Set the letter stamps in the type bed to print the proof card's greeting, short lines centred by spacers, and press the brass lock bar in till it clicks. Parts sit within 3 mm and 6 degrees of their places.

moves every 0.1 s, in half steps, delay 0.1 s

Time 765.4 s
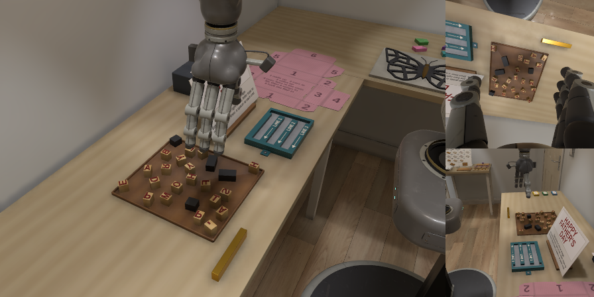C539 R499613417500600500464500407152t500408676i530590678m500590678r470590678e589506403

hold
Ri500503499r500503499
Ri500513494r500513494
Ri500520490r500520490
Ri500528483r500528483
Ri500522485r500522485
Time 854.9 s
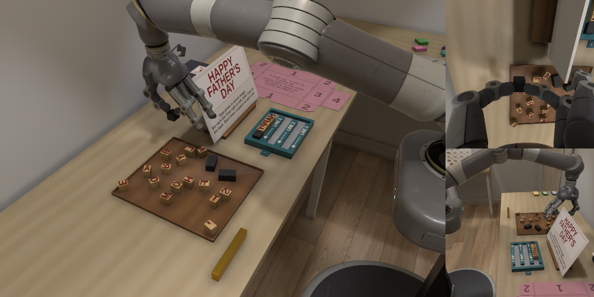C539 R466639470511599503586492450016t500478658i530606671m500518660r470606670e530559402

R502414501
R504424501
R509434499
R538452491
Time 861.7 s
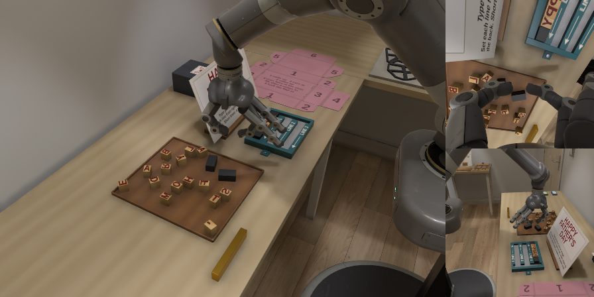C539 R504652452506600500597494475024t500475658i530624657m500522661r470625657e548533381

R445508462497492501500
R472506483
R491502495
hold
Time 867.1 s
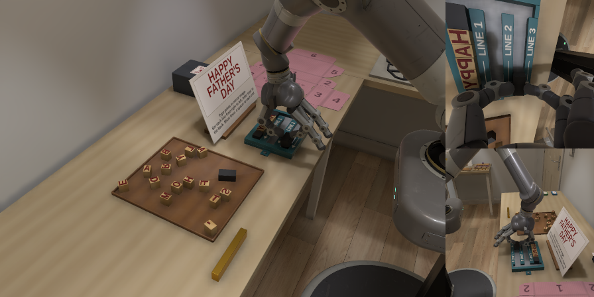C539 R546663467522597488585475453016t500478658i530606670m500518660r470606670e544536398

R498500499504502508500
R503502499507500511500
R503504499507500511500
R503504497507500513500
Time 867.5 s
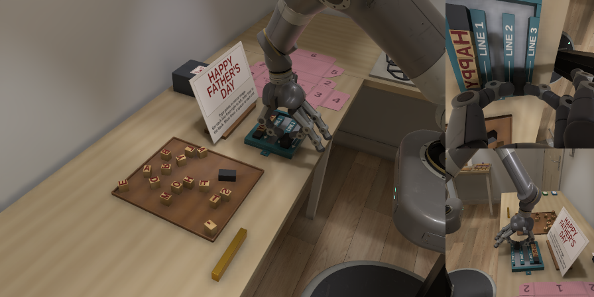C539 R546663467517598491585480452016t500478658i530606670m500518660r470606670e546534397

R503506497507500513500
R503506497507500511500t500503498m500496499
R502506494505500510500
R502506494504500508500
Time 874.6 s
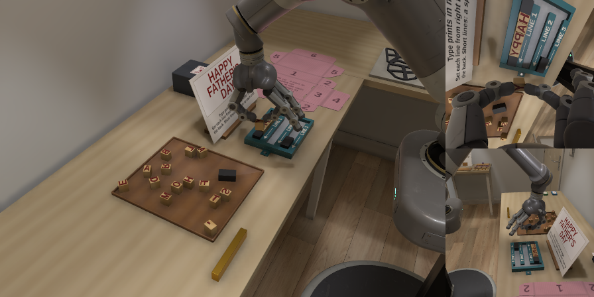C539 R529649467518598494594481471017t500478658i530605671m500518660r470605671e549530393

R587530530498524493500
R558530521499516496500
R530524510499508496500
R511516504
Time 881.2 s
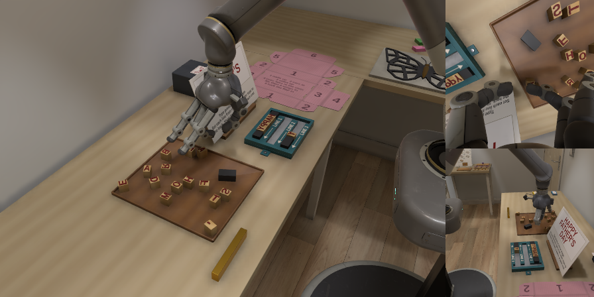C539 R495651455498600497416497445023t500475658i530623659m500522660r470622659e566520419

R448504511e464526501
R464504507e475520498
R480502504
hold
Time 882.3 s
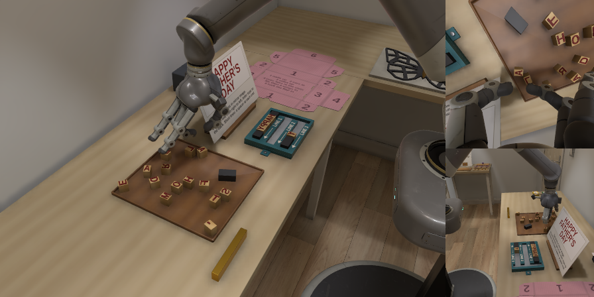C539 R485652457497600498416497445023t500475658i530623659m500522660r470622659e558527420

R503510499
R504522495497500501500
R504536493497500503500
R506544494499498504500
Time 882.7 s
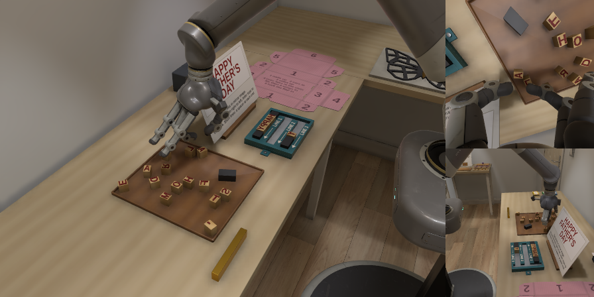C539 R485657456496600497416495446023t500475658i530623659m500522660r470622659e557528422

R506546495
R503540497499500502500
R501526496
R501512498t500504500i500502498m500495500r500502498
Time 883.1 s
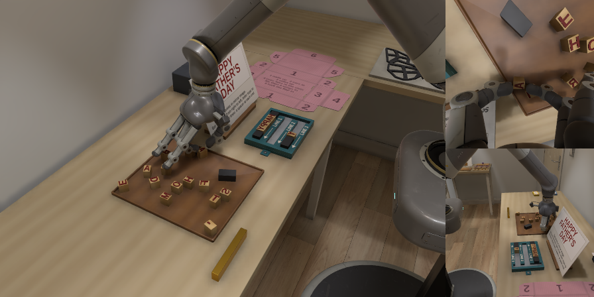C539 R486666456495600496417494445023t500475658i530623659m500522660r470622659e555531424

R500504500t500505500
Rm500495500
R499500502t500501500m500495500
Rt500500499i500502498m500497498
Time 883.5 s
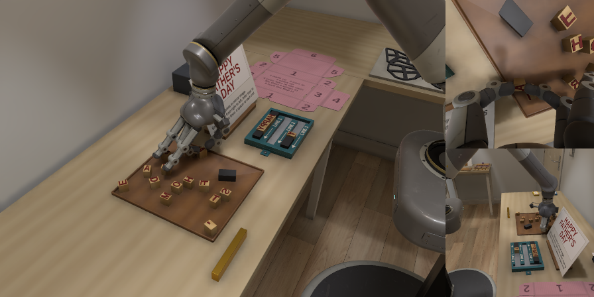C539 R486666456495600497417494445017t500479658i530622660m500518661r470621660e555531424

Rt500501498i500498501m500496497r500499501
Ri500496503r500496503
Rt500503499i500496503m500495498r500495504
Ri500498501r500495504
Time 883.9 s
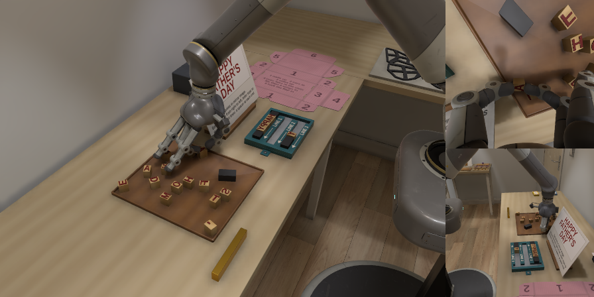C539 R486666456495600497417494445017t500478657i530615665m500518660r470618662e555531424

R500498500r500494504
R500484500
R500468500
R503448499i500505497r500495503
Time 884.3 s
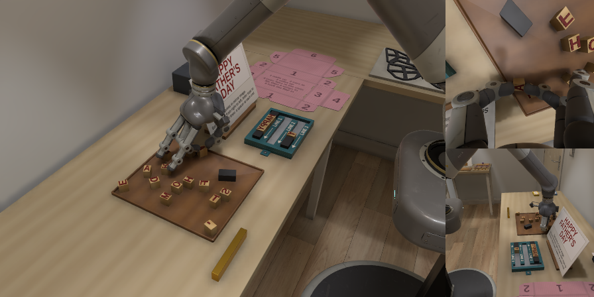C539 R486663456495600497417494445016t500478658i530609669m500518660r470611667e556529423

R507438498500504500500r500494503
R523444493500518500500
R546460487498536499500
R575478482497560501500i500499500r500499501
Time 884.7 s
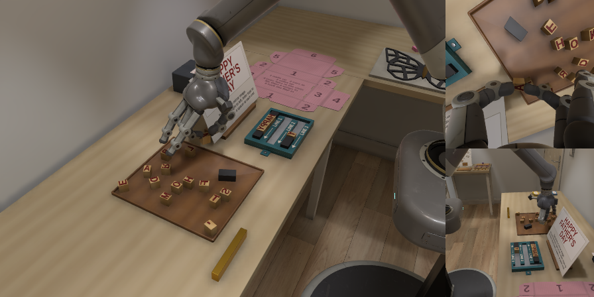C539 R490652455494600497412493453016t500478658i530614666m500518660r470606670e562524420

R598494476499578504500
R605500474499588504500i500497502
R602500478499590502500i500495503
R593500484501590503500
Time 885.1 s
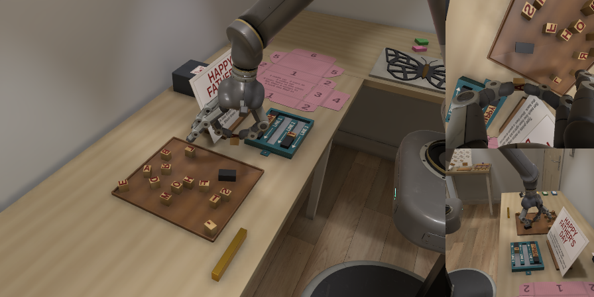C539 R511650450490599501401490512016t500478658i530611667m500518660r470605671e575514411

R583500489501586503500
R576500493502584501500i500497502
R568500497502582501500
R561500499502580501500
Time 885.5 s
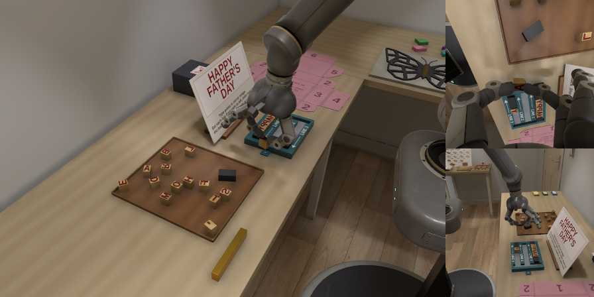C539 R529650448491599509430487571016t500478658i530606670m500518660r470605671e586507403

R558500504503580499500e513494473
R552500508504582499500e505496472
R548500513504584499500
R545500516505586497500
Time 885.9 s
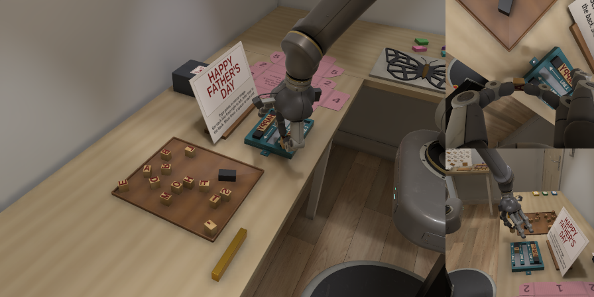C539 R543650449498599515494485599016t500478658i530605671m500518660r470605671e591505397

R541500523503590497500
R536500526503594497500
R530500532505594497500
R522500536506592495500
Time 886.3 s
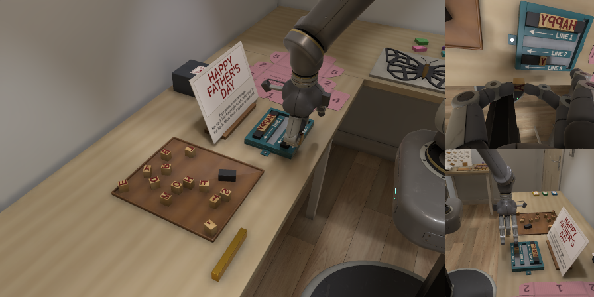C539 R552650455510598514559482578016t500478658i530605671m500518660r470605671e583508393

R516502541504592495500
R512502548502594494500
R506504554501592496500
R499510556501590496500
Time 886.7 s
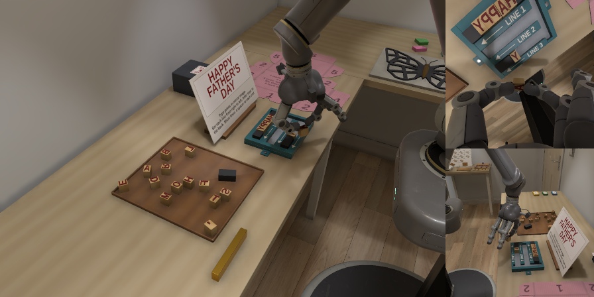C539 R554651465521598504596478519016t500478658i530605671m500518660r470605671e565517393

R494516559499588496500
R490520558499582496500
R491522548499562497500
R494520532500542500500
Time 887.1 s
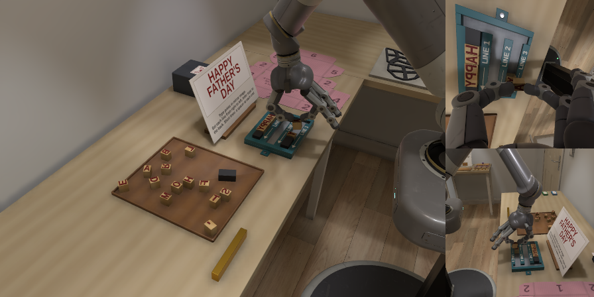C539 R553654476523597491590475465016t500478658i530605671m500517660r470605671e551528401

R497514516500522500500
R498510506m500496499
hold
hold
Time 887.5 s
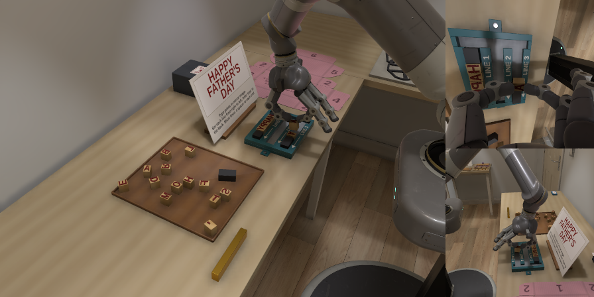C539 R552657479522597487584475453016t500478658i530605671m500518661r470605671e546535407

hold
R502500501502500501500
hold
hold
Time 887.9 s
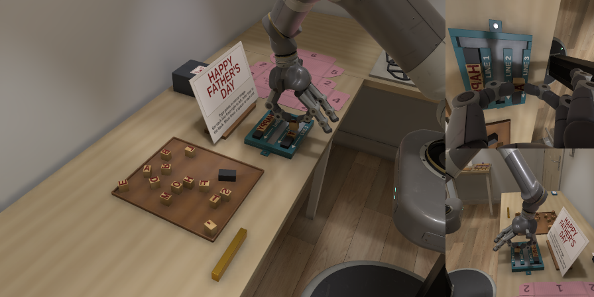C539 R552657479522597488585475453016t500478658i530605671m500518661r470605671e546534406

hold
R501506498497500497500
R501512498495502494500
R500516500
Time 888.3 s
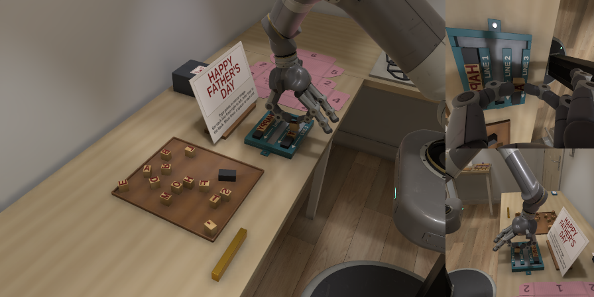C539 R553658479524596486584473453016t500478658i530605671m500518661r470605671e545536407

R500516500
R500512500
R499508502
R497504501
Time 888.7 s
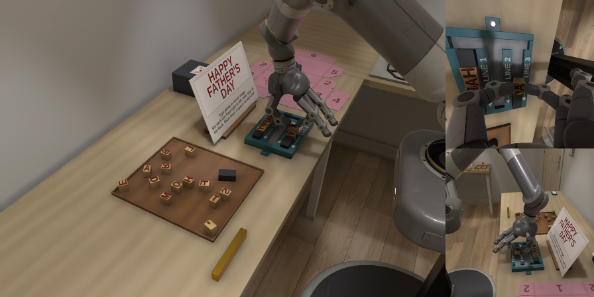C539 R552661479524596486583472452016t500478658i530605671m500518661r470605671e544538408

R497502501501500503500
R500500500504500508500
R503500499507500511500
R503504497507500513500
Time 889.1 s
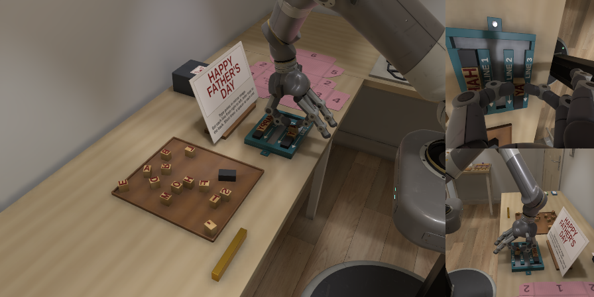C539 R552662479520597489585477452016t500478658i530605671m500518661r470605671e545536407

R503506497507500513500
R505506497507500511500
R504506495507500511500
R502506494505500510500
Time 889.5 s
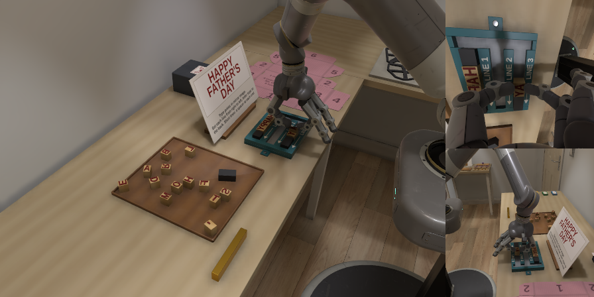C539 R553663478511599494586488451016t500478658i530605671m500518661r470605671e549532406

R502504494504500508500
R501504496503500505500
hold
hold
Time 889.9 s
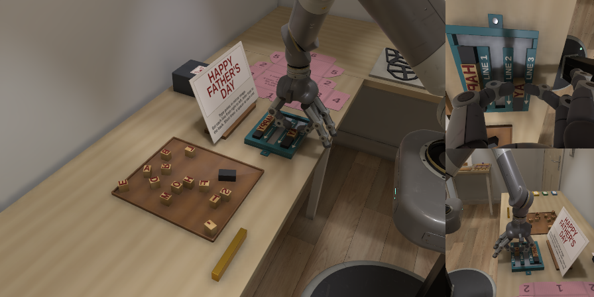C539 R553664477506600496587492451016t500478658i530605671m500518661r470605671e551530406

hold
Rt500501500m500498499
R500498500t500500501m500499500
Rt500498500m500502500
R500496500t500497500m500503500
R500488500i500503498m500506500r500504498
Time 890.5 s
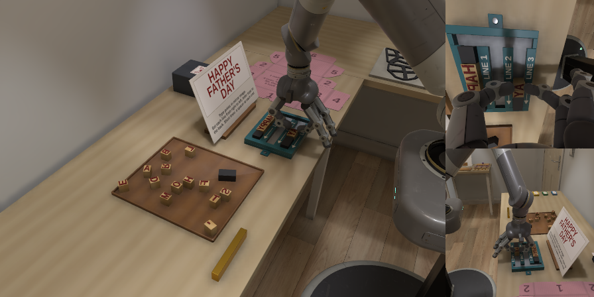C539 R553664477507600496587492451017t500478658i530605671m500518661r470605671e551530406

R499474497i500511493m500504500r500511493
R493460496500498500500i500515490m500502499r500514490
R481452488500494500500i500513490r500513490
R452454472500486500500i500508493r500509493
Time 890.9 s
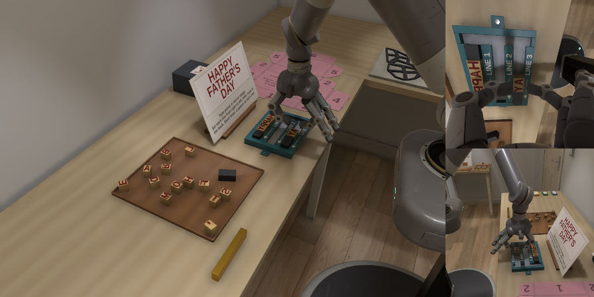C539 R552658477506600496587492451024t500476658i530615665m500523661r470614665e553527404

R423466457500480500500r500506495
R401484443500474500500i500503497
R388496435500468500500
R383500433500468500500r500501499
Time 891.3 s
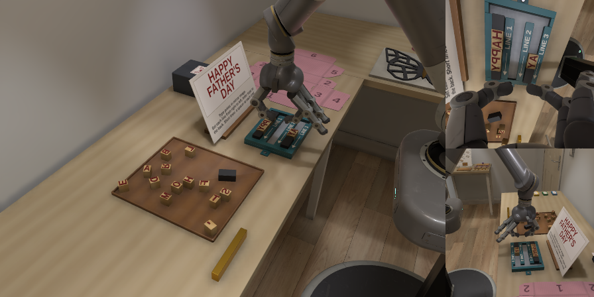C539 R534651466507600497594493468024t500475658i530618663m500522660r470624658e555525391

R381500431500468500500t500501500i500503497
R383502431499468502500
R383502431499466502500i500505496
R383500433499466502500
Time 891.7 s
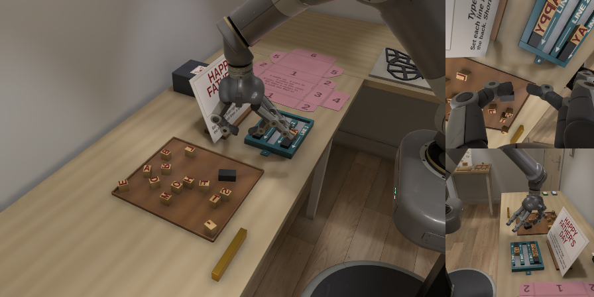C539 R508651451508600499599492492023t500476658i530615665m500522660r470625657e550530383

R381500433499468502500
R383500433499468502500i500505496
R385502434499468504500i500504496
R386504435499468504500
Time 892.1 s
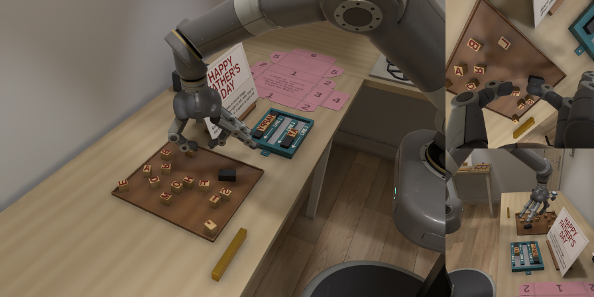C539 R481651436508600501598492518023t500476658i530621660m500522660r470625657e543539379

R395504439499470502500i500504496
R416504454499478502500
R445504470499486504500
R471502485499492504500
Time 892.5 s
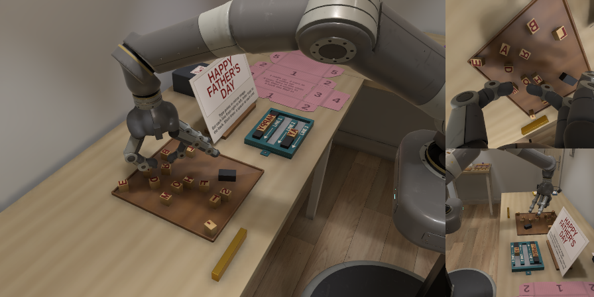C539 R461652424507600503593492537023t500476658i530621660m500522660r470625657e537548379

R490500497
hold
hold
R500500500
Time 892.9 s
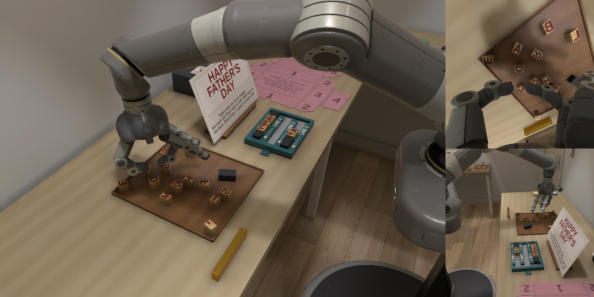C539 R458652422506600503592494539023t500476658i530621660m500522660r470625657e537549379

hold
hold
hold
R500510506
R498522512
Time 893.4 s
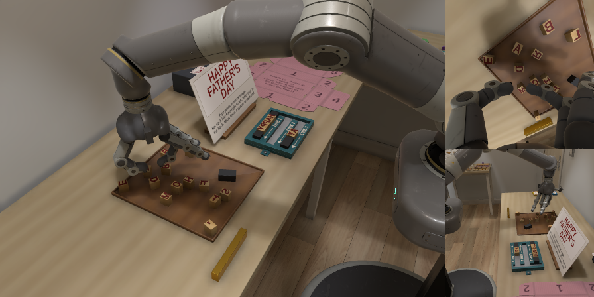C539 R458652422505600502592494539023t500476658i530621660m500522660r470625657e537549379

R495536515500502500500i500505496
R495544517
R496546513i500503497
R498542508
